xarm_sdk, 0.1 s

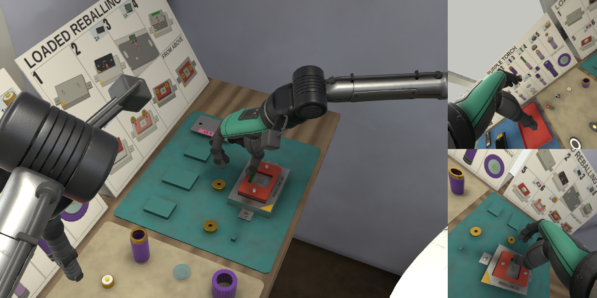R 483 -379 889, 0 -1 -100, 100 4 0, 36, tips 15 22 124, 24 72 125, 7 73 125, -10 40 65, -22 38 59. L 521 26 1103, 0 0 -100, -100 0 0, 96, tips 15 12 123, 21 -106 124, 4 -106 125, -13 -107 122, -28 -104 102. Base. Camera 219 187 1508, 34 -65 -68, -87 -48 3
right.set_servo_cartesian([483.4, -379.0, 889.0, 179.8, 0.6, 92.2])
right.set_gripper_position(318)
right.move_thumb(15.4, 21.8, 124.1)
right.move_index(23.8, 72.1, 125.1)
right.move_middle(6.6, 73.3, 124.9)
right.move_ring(-10.2, 39.9, 65.3)
right.move_little(-21.6, 38.5, 59.4)
left.set_servo_cartesian([521.0, 25.8, 1102.5, 179.9, 0.0, -90.0])
left.set_gripper_position(850)
left.move_thumb(15.1, 12.0, 123.1)
left.move_index(21.1, -105.7, 124.2)
left.move_middle(4.0, -106.2, 125.3)
left.move_ring(-12.5, -106.9, 121.6)
left.move_little(-28.1, -104.4, 102.2)
base.move(0.0, 0.0, 0.0)

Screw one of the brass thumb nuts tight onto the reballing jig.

right.set_servo_cartesian([493.1, -375.1, 887.6, 179.5, -0.1, 112.2])
right.set_gripper_position(251)
right.move_thumb(15.4, 29.8, 122.1)
right.move_index(22.8, 67.1, 124.1)
right.move_middle(6.6, 69.3, 123.9)
right.move_ring(-10.2, 40.9, 64.3)
right.move_little(-20.5, 39.5, 58.4)
left.set_servo_cartesian([521.0, 25.9, 1102.5, 180.0, 0.0, -90.0])
base.move(-0.1, -0.1, 0.0)
